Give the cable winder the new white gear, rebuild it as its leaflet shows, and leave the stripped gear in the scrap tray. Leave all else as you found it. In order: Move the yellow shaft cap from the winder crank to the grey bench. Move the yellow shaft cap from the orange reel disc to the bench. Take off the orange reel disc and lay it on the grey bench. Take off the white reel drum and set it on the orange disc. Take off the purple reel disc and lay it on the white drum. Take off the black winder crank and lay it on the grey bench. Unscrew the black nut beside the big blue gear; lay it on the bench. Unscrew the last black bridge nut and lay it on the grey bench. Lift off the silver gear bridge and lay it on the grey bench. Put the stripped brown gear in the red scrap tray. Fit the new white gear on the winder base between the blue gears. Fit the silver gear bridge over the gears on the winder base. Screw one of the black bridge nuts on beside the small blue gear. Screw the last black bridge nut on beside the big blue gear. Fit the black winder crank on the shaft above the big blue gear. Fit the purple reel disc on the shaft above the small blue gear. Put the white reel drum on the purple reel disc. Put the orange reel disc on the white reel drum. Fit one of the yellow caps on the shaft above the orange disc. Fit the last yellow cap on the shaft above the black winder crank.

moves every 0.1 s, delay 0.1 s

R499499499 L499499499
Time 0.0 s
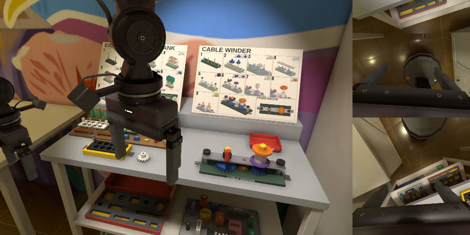C526 R488562327500600500417500556110e509463262 L401593363500600500583500444110e340537294

L498495500502500500500
L496488501504500499500
L492476502508500499500
L489463503513500498500
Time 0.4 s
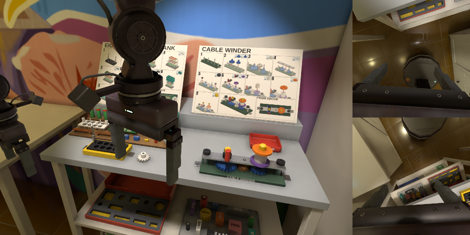C526 R488562327500600500417500556110e509463262 L400589364503600504583500444110e339537294

L487456504516500498500
L486455505516500498500
L488462504513500498500
L491474503510500499500
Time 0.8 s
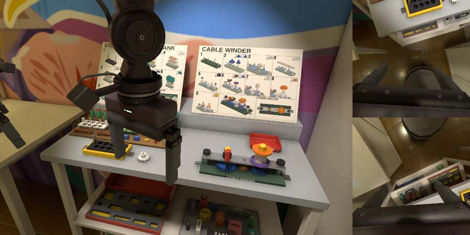C526 R488561327500600500417500556110e509463262 L396570368515596523583500444110e332536287

L495486502506500499500
L498495500
hold
hold
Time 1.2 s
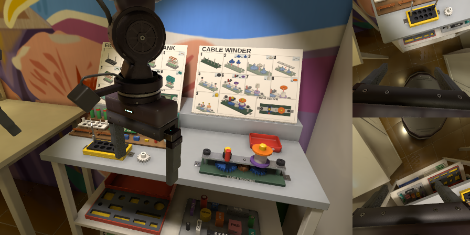C526 R488562327500600500417500556110e509463263 L395565370520594528583500444110e332535282

hold
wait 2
L499499498
hold
hold
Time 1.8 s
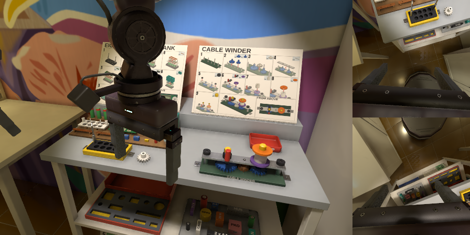C526 R488561327500600500417500556110e509463262 L395565369519594528583500444110e332535283

hold
B502499501
B507498505
L500500500 B513496509
B520493514
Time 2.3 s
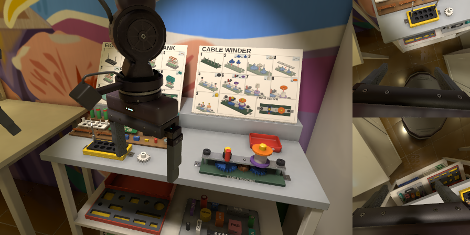C526 R489561329500600500417500555110e510463264 L395565370519594529583500445110e333535283

B527491518
B532490522
B537489526
B542487529
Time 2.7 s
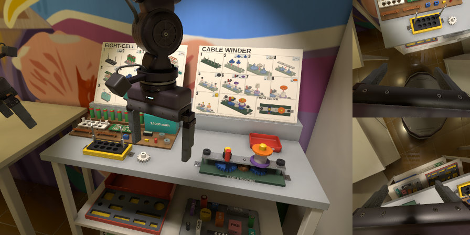C526 R495562344500600500414500550110e518463279 L399565380517594529586500450110e341535288

B545486531
B548485533
B550485535
B551485535
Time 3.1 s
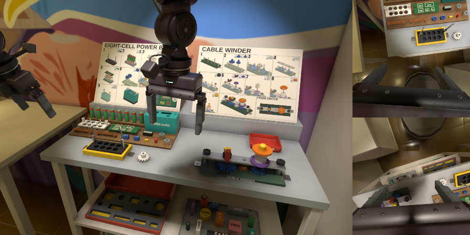C526 R502561368500600500409500541110e531463305 L402565394514594531591500459110e353535297

B551485535
B551484535
B550485534
B547486532
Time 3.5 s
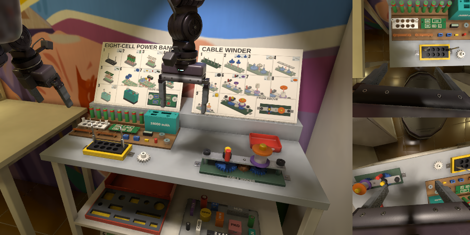C526 R507562397500600500405500531110e543463336 L405565412511594532595500469110e367535309

B543487530
B539488528
B535489525
B530490521
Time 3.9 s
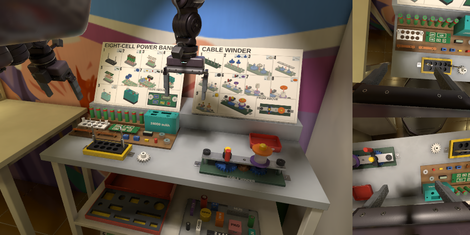C526 R508562420500600500403500522110e550463364 L406565426508594533598500478110e377535320

B524492516
B518494512
B511496508
hold
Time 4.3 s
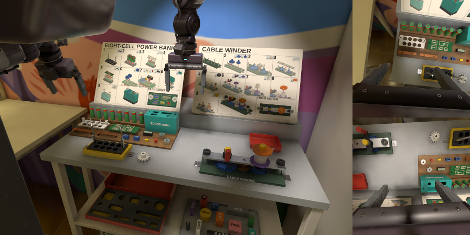C526 R508562432500600500402500518110e553463380 L406565433506594534598500482110e383535327

hold
hold
hold
hold
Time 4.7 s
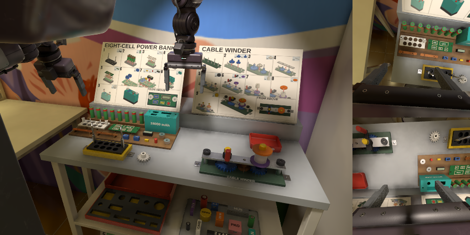C526 R508561432500600500402500517110e553463382 L405565432506594534598500483110e383534328

hold
hold
R500499498
hold
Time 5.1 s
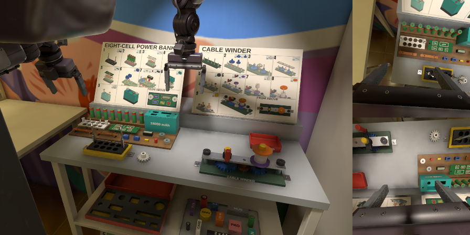C526 R508562433500600500402500517110e553463382 L406565433506594534598500483110e384535328

hold
hold
R500504500e498505501 L500504500e501505503
R499511499e499512501 L500511500e501512503
